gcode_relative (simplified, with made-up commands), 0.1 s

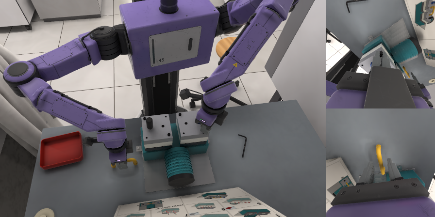R 427 -291 60, 0 0 -100, -99 17 0, 39. L 451 0 168, 0 0 -100, 58 -82 0, 8. Base. Camera 770 -243 807, -56 17 -81, 30 95 -1

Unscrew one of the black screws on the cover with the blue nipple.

T2 G91 G1 X0.0 Y0.0 Z0.0 A-0.1 B0.0 C2.4 S0.0
